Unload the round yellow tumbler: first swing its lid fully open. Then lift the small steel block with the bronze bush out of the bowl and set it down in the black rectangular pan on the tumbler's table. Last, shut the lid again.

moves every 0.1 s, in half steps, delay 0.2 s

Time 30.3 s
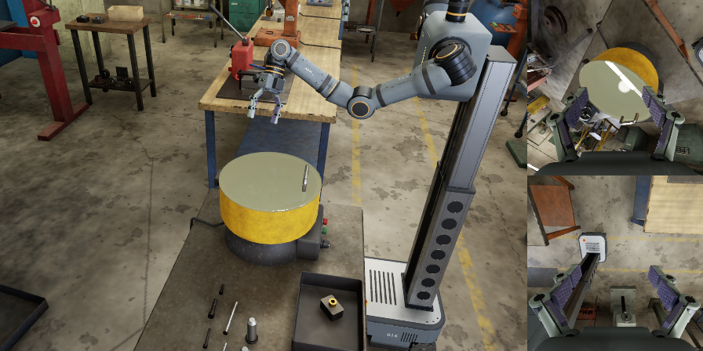C534 R586608712500600500516500599106e667540710 L504658575478587456577543548103e588644583

hold
hold
hold
L503500494
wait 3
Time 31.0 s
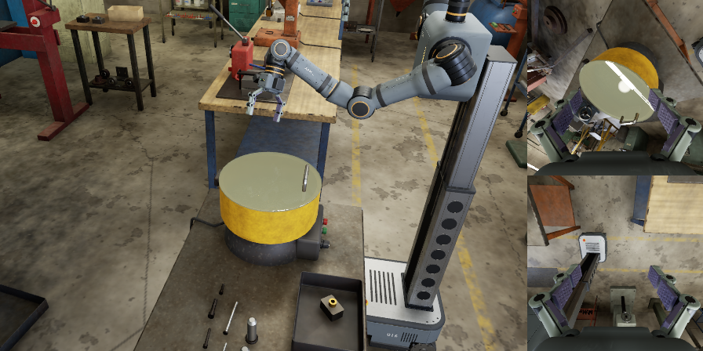C534 R586608712500600500516500599106e667540710 L504658575478587456577543548106e588644583

L503498496
hold
hold
hold
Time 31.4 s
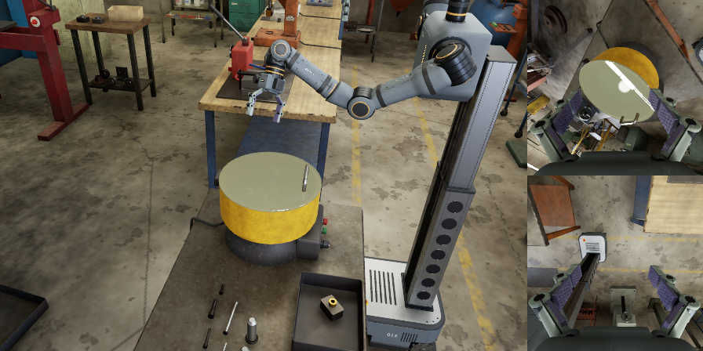C534 R586608711500600500516500599106e667540710 L504658575478587456577543548106e588644583

hold
hold
hold
hold
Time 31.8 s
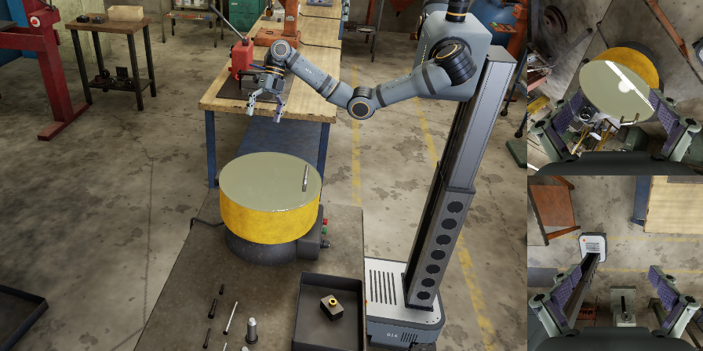C534 R586608712500600500516500599106e667540710 L504658575478587456577543548106e588644583

done
